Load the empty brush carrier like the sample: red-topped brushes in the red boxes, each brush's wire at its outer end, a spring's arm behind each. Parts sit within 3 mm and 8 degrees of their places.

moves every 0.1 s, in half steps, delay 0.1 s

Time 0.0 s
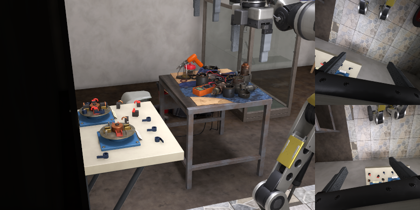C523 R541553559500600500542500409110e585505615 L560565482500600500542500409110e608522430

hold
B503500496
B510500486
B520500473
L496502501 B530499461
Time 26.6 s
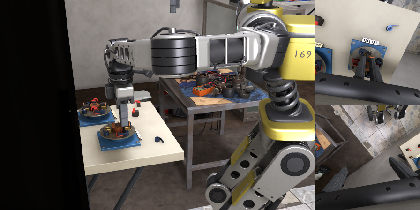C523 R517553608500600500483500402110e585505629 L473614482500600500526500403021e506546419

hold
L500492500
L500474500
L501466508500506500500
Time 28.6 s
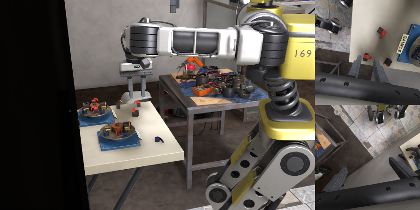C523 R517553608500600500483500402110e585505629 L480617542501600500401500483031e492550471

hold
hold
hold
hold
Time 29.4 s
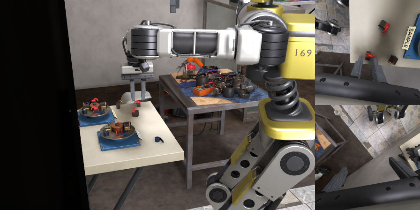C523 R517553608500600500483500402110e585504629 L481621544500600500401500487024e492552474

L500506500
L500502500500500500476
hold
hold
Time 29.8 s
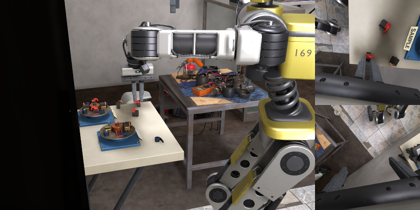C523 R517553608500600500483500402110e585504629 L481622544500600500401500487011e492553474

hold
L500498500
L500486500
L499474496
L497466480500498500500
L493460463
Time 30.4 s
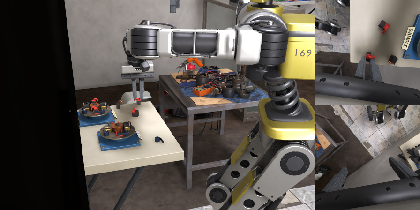C523 R517553608500600500483500402110e585504629 L481619544500600500401500487011e492552474

L489462439500496498500e497474440
L486466417500496498500e501474421
L483472399500494500500e506480404
L484476389500494500500e515486393
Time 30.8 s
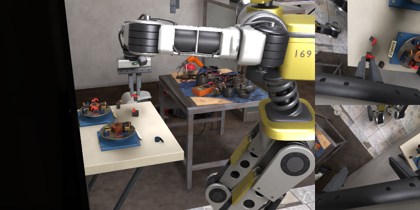C523 R517553608500600500483500402110e585505629 L479611531500600500401500485011e492546461

L481480383500494500500e523490394
L481486380500494498500e532494396
L481490382498494498500e538498402
L481496385498494500500e543502409
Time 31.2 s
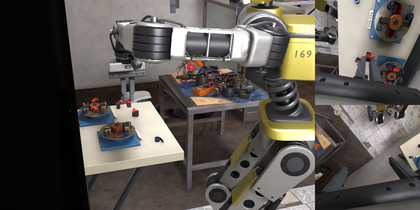C523 R517553608500600500483500402110e585505629 L475607505500600501402500480011e497544437

L483500397498494500500e542504425
L485500411500494500500e540508438
L488502431500496500500e532506455
L493502452
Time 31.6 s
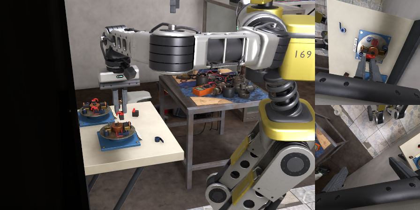C523 R517553608500600500483500402110e585505629 L471606482500600501403500475011e506545419

L497502476498498500500
hold
hold
L500500500
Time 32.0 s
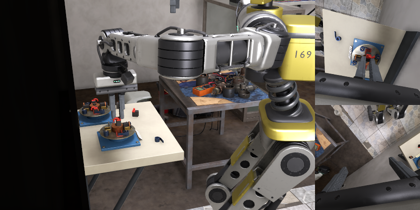C523 R517553608500600500483500402110e585505629 L470607476500600500403500474011e509546415

L500502500
L500510500
L500520500
L500522500
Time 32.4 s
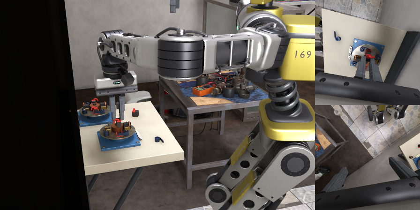C523 R517553608500600500483500402110e585505629 L470608476500600500403500474011e509546415

L500520500
L500520502
L498518502
L498514500
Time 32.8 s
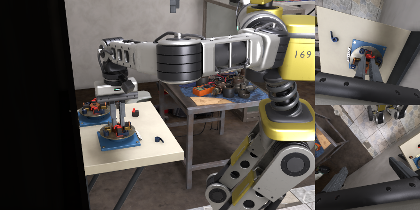C523 R517553608500600500483500402110e585505629 L470613476500600500403500474011e509548416

L500510500
hold
hold
L500502500500500500510
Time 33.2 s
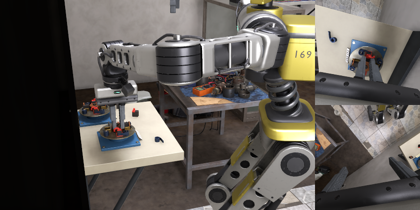C523 R517553608500600500483500402110e585505629 L470614476500600500403500474011e508549416

L500502500500500500506
hold
hold
L498498500
L500484500
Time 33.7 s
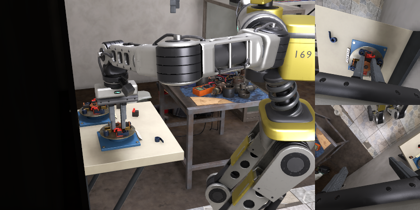C523 R517553608500600500483500402110e585505629 L470614476500600500403500474017e508549416

L502468500
L512468500500494500500
L525476503500490500518
L541488504500484500500
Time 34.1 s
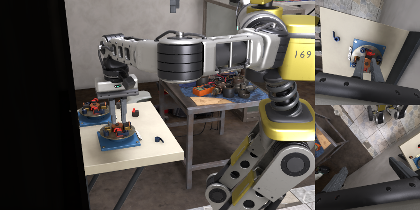C523 R517553608500600500483500402110e585505629 L471609476500600500404500472017e509547415

L555500504500480500500e516494484
L563512505500476500500e516494484
L565522505500474498500e514504484
L561534505500476498500
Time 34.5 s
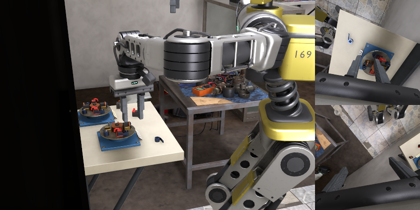C523 R517553608500600500483500402110e585505629 L482609477499600500409499458035e512546412

L557544506500478500500
L547544503500482500500
L533536503502488500500
L516522502502494498500
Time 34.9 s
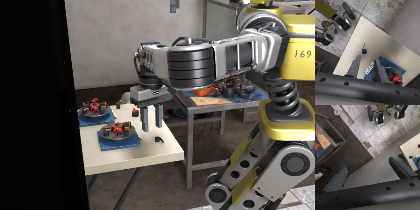C523 R517553608500600500483500402110e585505629 L495617478499600500417499444035e514549410

hold
L500500500
hold
L500502500500502500493
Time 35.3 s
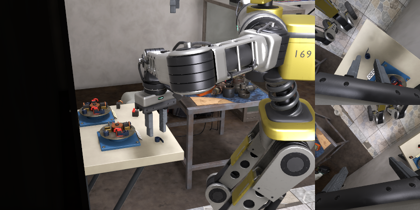C523 R517553608500600500483500402110e585505629 L497620478500600501419501441035e514551409

L502516500498506500500
L502530500498510500500
L500526500
L500514500
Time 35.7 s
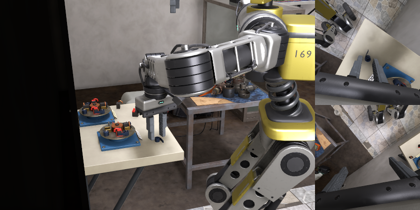C523 R517553608500600500483500402110e585505629 L497624478500600500416500446028e513552410

L500506500
L500502500500500500472
hold
hold
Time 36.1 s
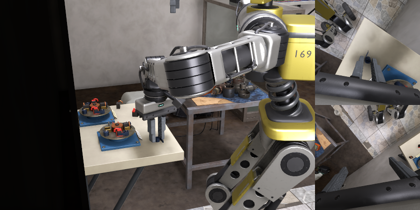C523 R517553608500600500483500402110e585505629 L497626478500600500416500446015e513553410

hold
L500496500
L500484500
L498468500500498500500
L488454504500488500500
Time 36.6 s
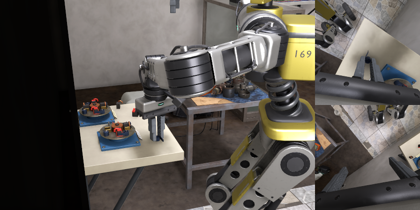C523 R517553608500600500483500402110e585505629 L497624478500600500416500446015e513552410

L475448508500474500500
L457448512500458500500e488470514
L443452514500444500500
L434464518500432500500
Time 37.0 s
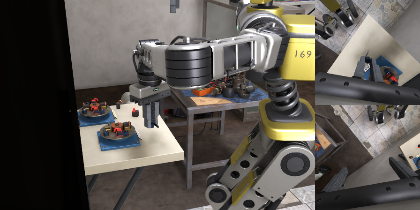C523 R517553608500600500483500402110e585505629 L492613480500600500428500430015e512548411

L428478518500426500500
L426490519500424502500
L428498518500426502500
L432504518500430502500e473494540
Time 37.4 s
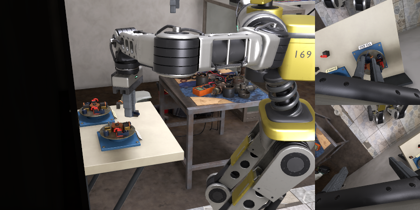C523 R517553608500600500483500402110e585505629 L476608484500600500476500403015e506545419

L440508517500438500500
L453510513500452500500
L467510509500466502500
L482506505500482502500
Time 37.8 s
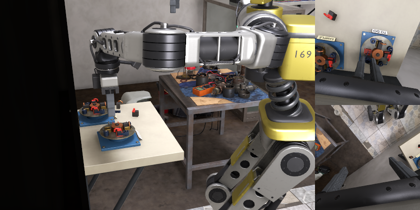C523 R517553608500600500483500402110e585505629 L463609487501600500522500402015e501545427

hold
hold
hold
hold
L502510498
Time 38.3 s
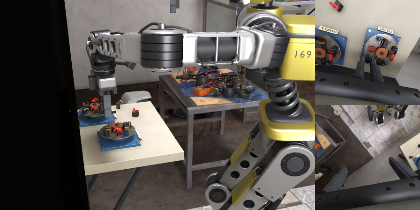C523 R517553608500600500483500402110e585505629 L461610488500600500530500405015e500546428

L502522500500502500500
L500524500
L500522500
L500520500
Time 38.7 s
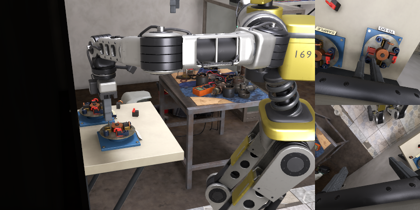C523 R517553608500600500483500402110e585505629 L461613488500600500529500404015e500547428

L500518500
L500514500
L500510500
hold
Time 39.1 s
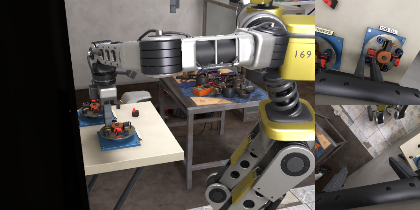C523 R517553608500600500483500402110e585505629 L461617488500600500529500404015e500549428

hold
hold
L500500500500500500510
L500500500500500500507
hold
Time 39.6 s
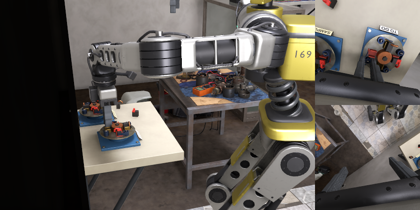C523 R517553608500600500483500402110e585505629 L461618488500600500529500404023e500550428

hold
L500492500
L500478500
L500466500
L502462500
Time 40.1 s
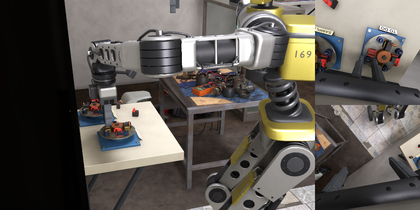C523 R517553608500600500483500402110e585505629 L461616488500600500529500404022e500549428

L508468513500504500509e499478506
L519482534500514500500
L535496560500526500500
L548508582500536500500
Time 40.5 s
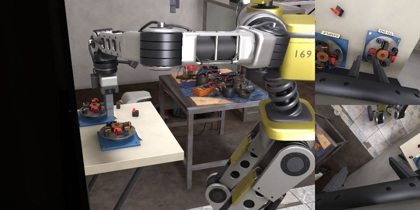C523 R517553608500600500483500402110e585505629 L463609491500600500524500403031e500545430

L556520595500542500500
L559530599500542500500
L553534587500538500500e480508570
L540534569500530500500
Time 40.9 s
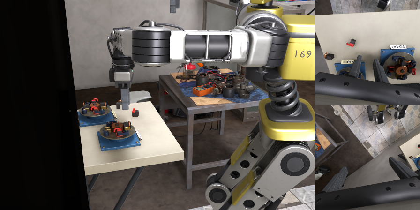C523 R517553608500600500483500402110e585505629 L475613511500600500494500400031e495547443

L526524543500520500500
L510512517
hold
hold
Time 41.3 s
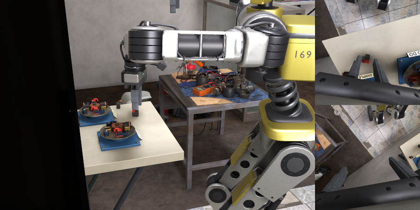C523 R517553608500600500483500402110e585505629 L481618521500600499479499402031e492549452

hold
L502510500502494500493
L502520500502488500500
L502518500
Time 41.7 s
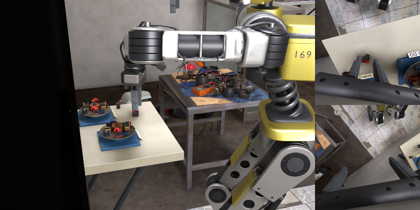C523 R517553608500600500483500402110e585505629 L481619521500600500480500402030e492549451

L500512500
hold
L500502500500500500476
hold
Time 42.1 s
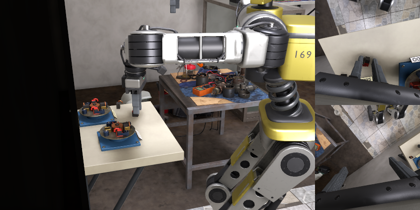C523 R517553608500600500483500402110e585505629 L481622521500600501484500401024e492551451

hold
hold
L500498500
L500488500
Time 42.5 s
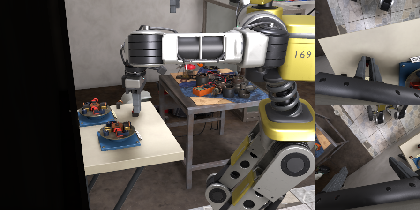C523 R517553608500600500483500402110e585505629 L481622521500600501484501401011e492551451

L499476496500502500500
L493466483500514500500
L485460466500532500500
L478458445498550500500
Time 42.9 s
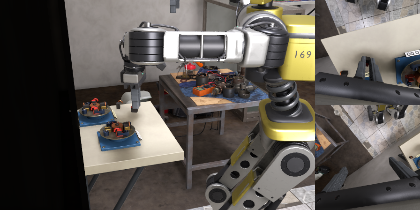C523 R517553608500600500483500402110e585505629 L480616518500600501476501403011e493549449

L474460431500566500500
L468464420500576498500e523486434
L465470414498580500500e527484435
L468480418498578500500
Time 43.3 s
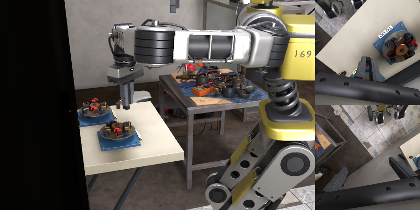C523 R517553608500600500483500402110e585505629 L474608502500600501431501427011e497545436

L471492425500572500500
L475500441500558500500
L484504458498542500500
L491502477498522500500
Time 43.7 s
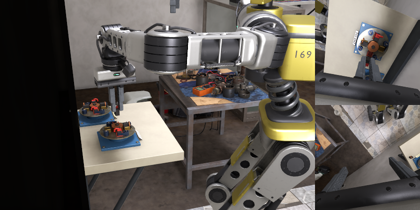C523 R517553608500600500483500402110e585505629 L468606487500600501405500468011e502546425

hold
L500500500
hold
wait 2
L500510502
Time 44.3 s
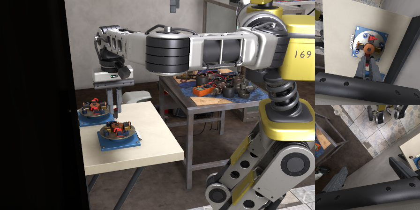C523 R517553608500600500483500402110e585505629 L467606486500600500403500474011e503546423

L500520502
L500524500
L500522500
L500520498
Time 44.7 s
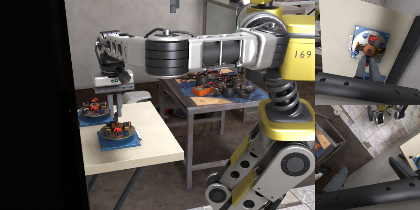C523 R517553608500600500483500402110e585505629 L467611486500600500403500474011e503548424

L500518498
L500514500
L500510500
hold
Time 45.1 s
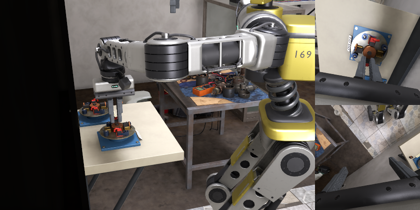C523 R517553608500600500483500402110e585505629 L467614486500600500403500474011e503549424

hold
hold
L500500500500502500510
L500500500500502500506
hold
